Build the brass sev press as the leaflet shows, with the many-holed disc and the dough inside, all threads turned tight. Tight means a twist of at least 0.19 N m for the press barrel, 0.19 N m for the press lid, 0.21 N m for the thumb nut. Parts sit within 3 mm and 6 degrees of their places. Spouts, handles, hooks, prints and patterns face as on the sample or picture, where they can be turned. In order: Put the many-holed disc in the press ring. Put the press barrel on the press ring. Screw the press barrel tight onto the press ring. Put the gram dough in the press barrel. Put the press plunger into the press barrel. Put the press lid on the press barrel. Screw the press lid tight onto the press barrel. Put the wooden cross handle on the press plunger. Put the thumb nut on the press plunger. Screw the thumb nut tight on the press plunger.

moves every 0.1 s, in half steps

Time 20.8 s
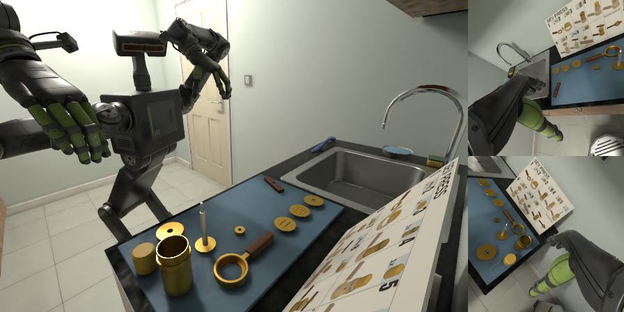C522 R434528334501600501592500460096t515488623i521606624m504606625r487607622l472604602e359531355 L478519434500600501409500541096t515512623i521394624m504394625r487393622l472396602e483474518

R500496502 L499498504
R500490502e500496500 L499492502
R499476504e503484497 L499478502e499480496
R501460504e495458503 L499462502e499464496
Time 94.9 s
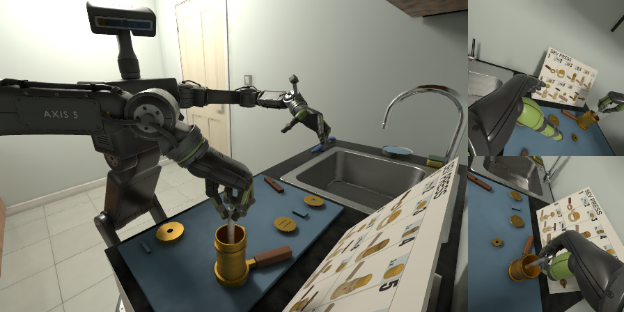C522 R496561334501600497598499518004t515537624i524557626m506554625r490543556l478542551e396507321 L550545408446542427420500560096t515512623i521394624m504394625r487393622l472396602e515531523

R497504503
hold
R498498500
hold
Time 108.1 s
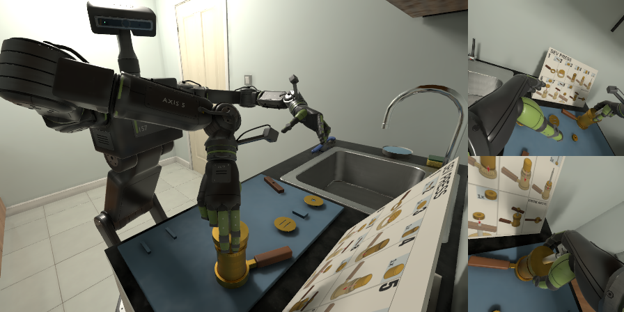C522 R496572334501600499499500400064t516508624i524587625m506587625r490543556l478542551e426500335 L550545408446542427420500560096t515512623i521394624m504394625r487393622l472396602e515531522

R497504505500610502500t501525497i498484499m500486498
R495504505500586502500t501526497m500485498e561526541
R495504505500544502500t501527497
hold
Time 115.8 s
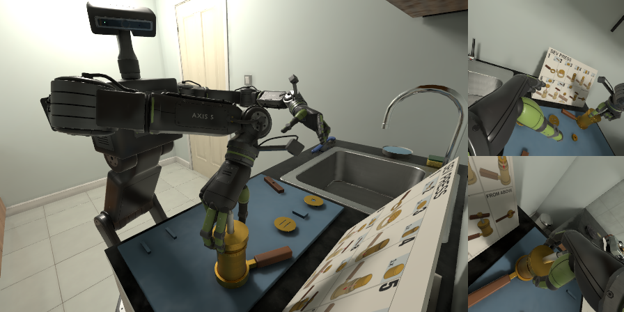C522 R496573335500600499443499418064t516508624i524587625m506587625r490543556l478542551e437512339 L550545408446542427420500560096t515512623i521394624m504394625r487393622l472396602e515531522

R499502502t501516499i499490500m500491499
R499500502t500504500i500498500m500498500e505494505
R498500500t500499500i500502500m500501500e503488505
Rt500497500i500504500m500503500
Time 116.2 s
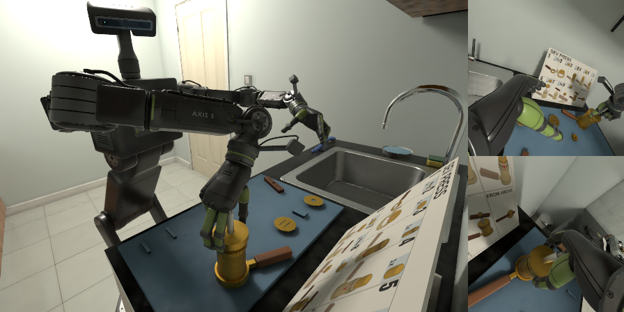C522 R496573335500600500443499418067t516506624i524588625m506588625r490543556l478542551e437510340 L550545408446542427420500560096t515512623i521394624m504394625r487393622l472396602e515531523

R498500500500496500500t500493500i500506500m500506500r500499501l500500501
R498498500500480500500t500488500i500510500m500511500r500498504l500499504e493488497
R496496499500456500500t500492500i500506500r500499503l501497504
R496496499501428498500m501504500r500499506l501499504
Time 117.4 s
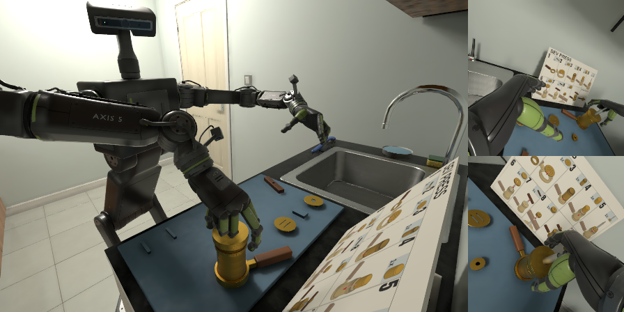C522 R496573335499600499589500455085t515497624i524597625m507597625r490541565l479540558e403507323 L550545408446542427420500560096t515512623i521394624m504394625r487393622l472396602e515531523

R498498499501420498500r500499501
R500498498502426500500l500499501
R500498500500428500500
R498498500500430498500
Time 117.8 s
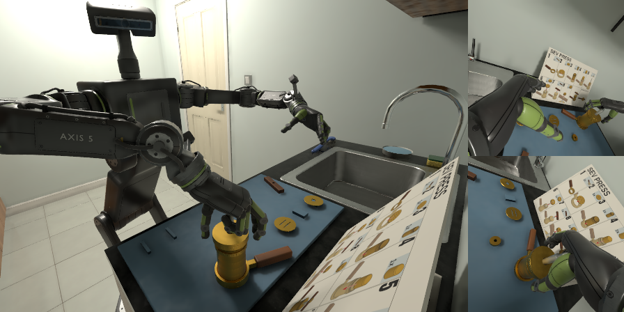C522 R496573335500600500600501509085t515497624i524597625m507597625r490540566l478539559e397511321 L550545408446542427420500560096t515512623i521394624m504394625r487393622l472396602e515531522

R498498499500428498500e509552496
R498496499500422500500e524576498
R496498501500416500500
R496500501500408500500
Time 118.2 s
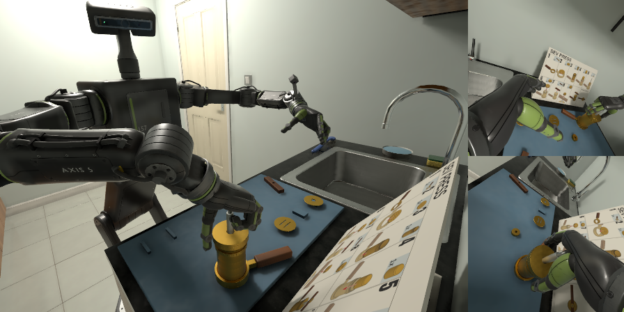C522 R496573334500600500578500562085t515497624i524597625m507597625r490540566l478539560e402523321 L550545408446542427420500560096t515512623i521394624m504394625r487393622l472396602e515531522

R499496502500400500500
R499498504500396500500
R499496504500406498500
R499496502500444498500
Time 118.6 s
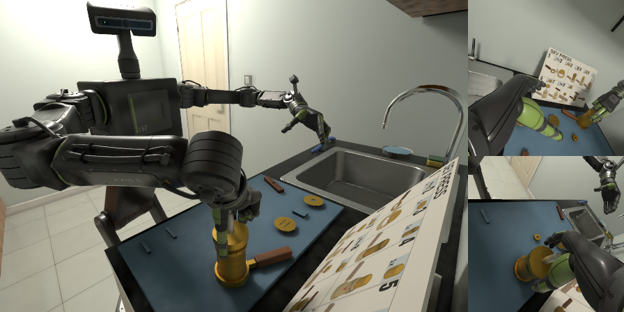C522 R496573335500600501526499597085t515497624i524597625m507597625r490540566l478539559e421527327 L550545408446542427420500560096t515512623i521394624m504394625r487393622l472396602e515531523

R496496501498480500500
hold
hold
hold
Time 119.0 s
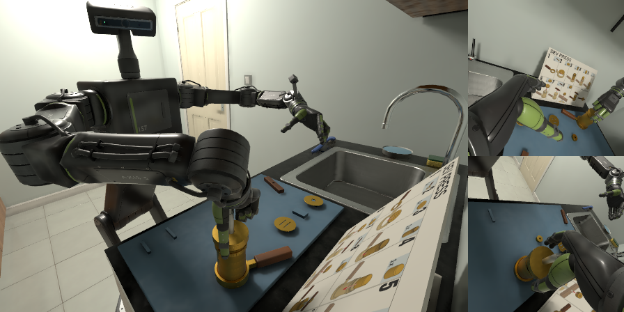C522 R496573335500600500517500598085t515497624i524597625m507597625r490540566l478539559e423526329 L550545408446542427420500560096t515512623i521394624m504394625r487393622l472396602e515531523

Rt500501500i500499500m500498500
R498500500t500512500i500488500m500487500
R497502503i500488500
Rt500511500i500489500m500489500
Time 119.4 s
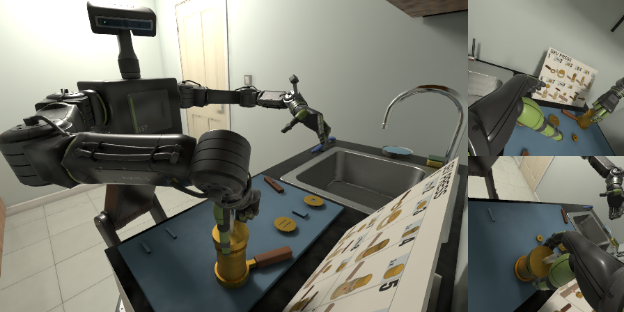C522 R496573335500600500517500598067t515504624i524587625m507587625r490540566l478539559e423526329 L550545408446542427420500560096t515512623i521394624m504394625r487393622l472396602e515531523

Rt500505500i500499500m500499500r500500499
Rt501518499i499495500m500494499r500500497l501501498
Rt502530497i499489500m499488498
R496500501t502532497i499487500m499487498r500500497l501501497
R497502503500502500500t502534495i499482499m499483497r500500497
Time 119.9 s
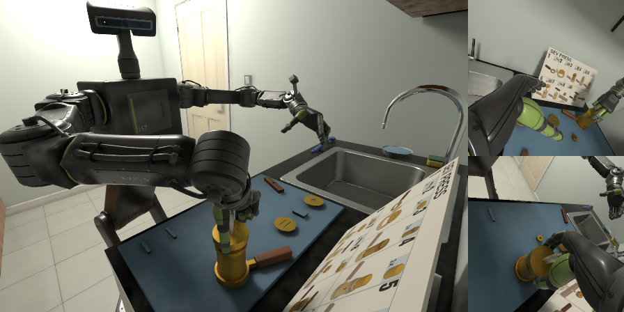C522 R496573334500600500518500598064t515507624i524587626m506587625r490540563l479540557e423527329 L550545408446542427420500560096t515512623i521394624m504394625r487393622l472396602e515531523

R497504503500518500500m500482497l501500498
R497504503500538500500r500500497l500500498
R496504501500566500500m500483497l500500498e433498470
R498504500500590500500
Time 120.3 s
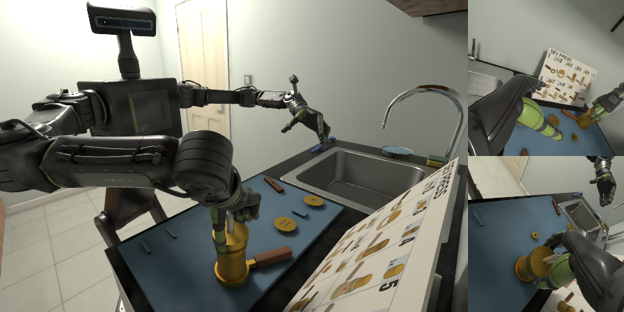C522 R496573335500600499543501590064t514506625i524585626m506586625r490540560l479540555e415527325 L550545408446542427420500560096t515512623i521394624m504394625r487393622l472396602e515531523

R496504501500598500500t504534494i498484498r500501497l500501498
R496504501500596500500
R498504500500590500500e445478486
R498504500500582500500t504532495i499484499m500484497r500501498l500501498
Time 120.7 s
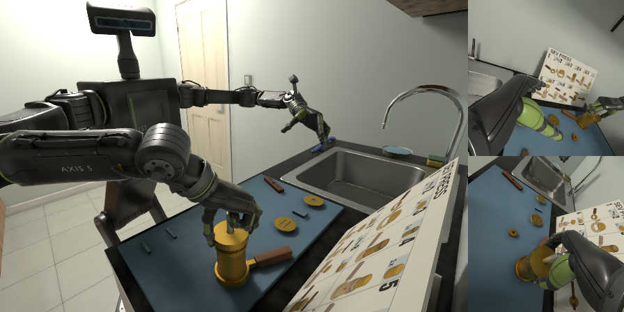C522 R496574335500600500591501542064t514507624i524586625m506586625r490541558l478541553e399523320 L550545408446542427420500560096t515512623i521394624m504394625r487393622l472396602e515531522

R496504501500578500500t503529496i499486499m500486498
R496504501500576500500t502525497i499488499m500488498r500501499
R496504501500576500500t502522498i499489499m500489498r500502499
R497504503500580500500t502520499i499491500m500490499
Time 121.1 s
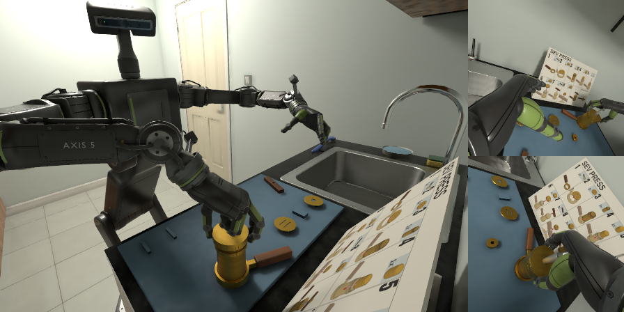C522 R496574335500600500599500487064t514507624i524586625m506586625r490542556l478542551e396519320 L550545408446542427420500560096t515512623i521394624m504394625r487393622l472396602e515531522

R497504503500588502500t502519499
R497504503499594502500
R497504503499598502500t503523498i499487499m500487498
R497504503500602500500t503530496i498484499m500484497e586496527
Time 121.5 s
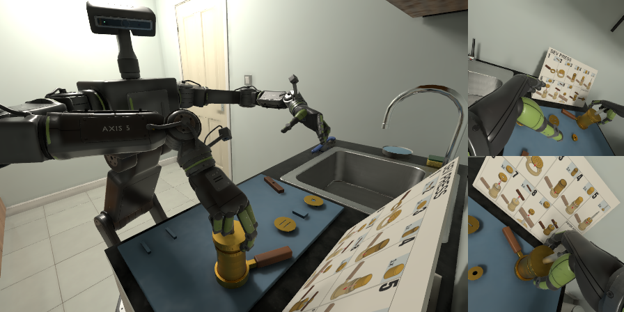C522 R496574335500600500569500428065t514507624i524586625m506587625r490543556l478542551e407519322 L550545408446542427420500560096t515512623i521394624m504394625r487393622l472396602e515531522

R497504503500604500500t503532495i498483499m500483497
R497504503499604502500t503531496i498484499
R497504503500604502500t503530496m500484498e586508543
R497504505500602502500e584484550 Le501496498
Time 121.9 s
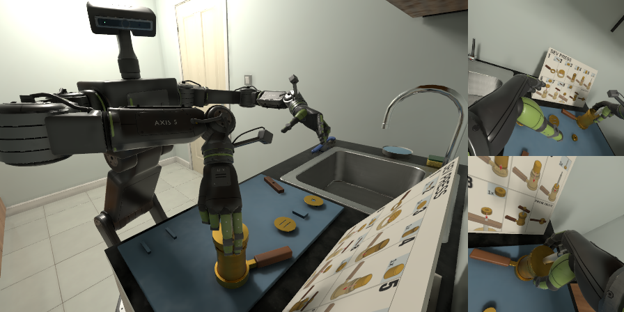C522 R496574335500600500510500401064t514507624i524586625m507586625r490543556l478542551e424519329 L550545408446542427420500560096t515512623i521394624m504394625r487393622l472396602e515532522

R497504505500604502500t503528497i499485499m500485498e582462559
R497504505500592502500e569458558
R497502505500552500500t502525497i499486499m499486498
R497502505500518500500i498487499
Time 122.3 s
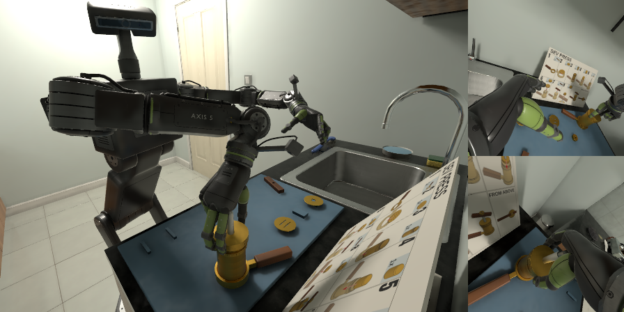C522 R496574335500600499444499417064t515507624i524587625m507587625r490543556l478542551e436512339 L550545408446542427420500560096t515512623i521394624m504394625r487393622l472396602e515531523

Rt502523498
Rt501523498m500487498
R499502502t500515499i499491500m500491499
R498500500t500504500i500498500m500498500e505496505
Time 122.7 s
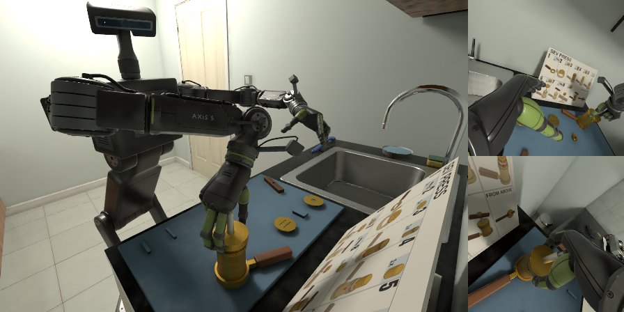C522 R496574335500600499443499418064t516507624i524587625m506587625r490543556l478542551e437512339 L550545408446542427420500560096t515512623i521394624m504394625r487393622l472396602e515531523

Rt500499500i500502500m500502500e506490507
R500500500t500497500i500504500m500504500
R500500500500494500500t500493500i500506500m500506500r500499501l500500501
R498498500500478500500t499489500i500510500m500511500r500498504l500498504e491486496
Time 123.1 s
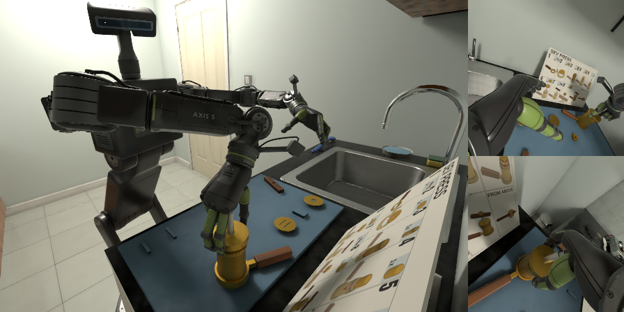C522 R497574335499600499445499417072t516504624i524591625m506591625r490543556l478542551e437510340 L550545408446542427420500560096t515512623i521394624m504394625r487393622l472396602e515531523

R496496499501456498500t499492500i500506500m500508500l500499503
R496496499501428498500t499497500m500503500r500498507l501498505
R495498497500406500500l501500503
R496496499500398500500r500500504l500500503
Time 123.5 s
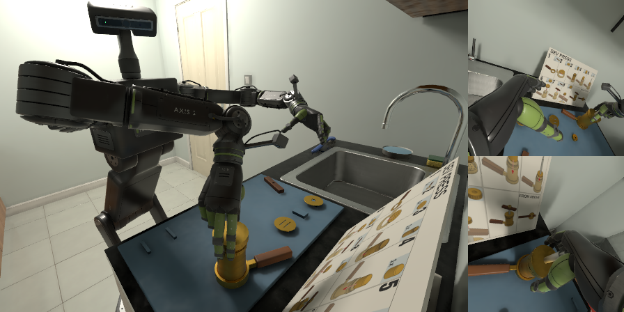C522 R497574335500600500491500400086t515496624i524597625m506598625r490540563l478540556e428506334 L550545408446542427420500560096t515512623i521394624m504394625r487393622l472396602e515531523

R496498499500398500500r500500502l500500502
R498498499500396498500r500500502e417500460
R498498499501394498500
R496496501502396500500l501500501
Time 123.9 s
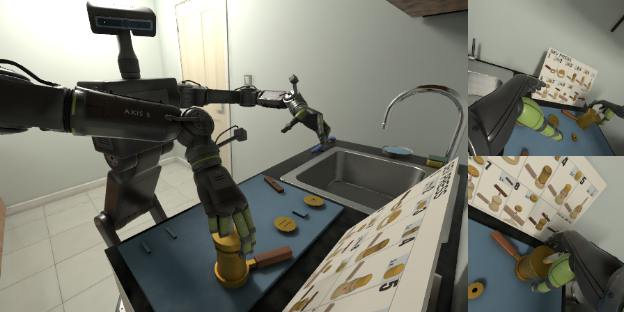C522 R496574335500600500564500423086t515496624i524597625m506597625r490540565l478540558e410506325 L550545408446542427420500560096t515512623i521394624m504394625r487393622l472396602e515531523

R496496499502400500500e429514478
R498498499501412498500
R500496498501420498500l500499501
R500496498500426498500
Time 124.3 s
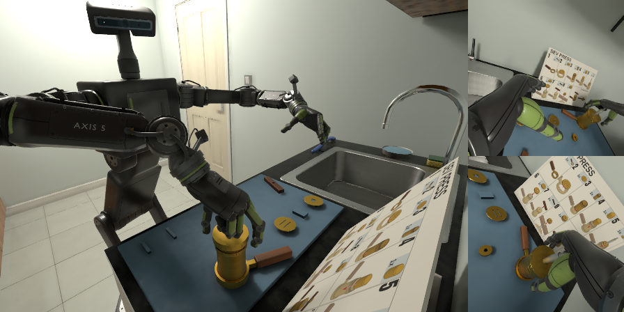C522 R496574335499600500598501480086t515496624i524597625m506597625r490540566l479539559e398509321 L550545408446542427420500560096t515512623i521394624m504394625r487393622l472396602e515531523

R500496498500428498500
R498498500500430500500e503542495
R498498500500426500500e514560497
R496500499500418500500e533572500
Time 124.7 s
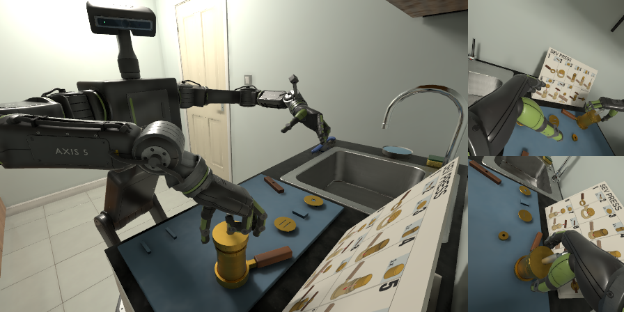C522 R496573334500600500595500532086t515496624i524597625m506597625r490540566l479539560e398518320 L550545408446542427420500560096t515512623i521394624m504394625r487393622l472396602e515531522

R496498501500418500500
R497498503500448498500
R499496502500482498500
hold
